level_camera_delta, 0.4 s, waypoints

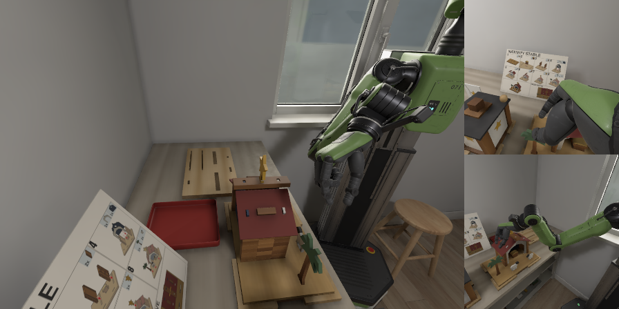R 220 271 312, 0 87 -49, -100 -4 -7, 11, tips 15 28 124, 15 65 126, 6 43 74, -10 40 66. Base. Camera 536, 2 50 87, 100 -4 0

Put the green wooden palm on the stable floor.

R505491500500500500501t500500500i500501500m500500500r500500499 B500500500
